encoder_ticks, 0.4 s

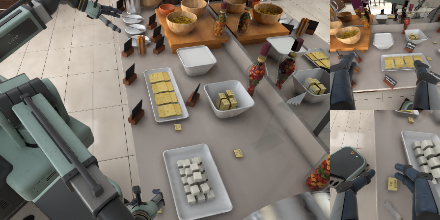R joints 102 78 78 33 -108 -57, 94 -561 62, 61 35 -71, 65 -73 20, 43, tips 0 -30 145, 12 29 147, -12 29 147. L joints -8 106 22 39 -61 41, 608 -45 332, 56 -64 -52, -77 -64 -5, 126, tips 0 75 145, 12 -74 147, -12 -74 147. Torso joints 715. Camera -137 -783 818, 58 37 -72, 54 -84 0
3213,2937,78,2428,815,1402,43,0,-30,145,12,29,147,-12,29,147,1958,3253,22,2494,1350,2516,126,0,75,145,12,-74,147,-12,-74,147,715

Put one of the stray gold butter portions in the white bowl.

3241,2933,98,2480,858,1468,43,0,-31,145,12,30,147,-12,30,147,1958,3253,22,2493,1350,2517,126,0,75,145,12,-74,147,-12,-74,147,715
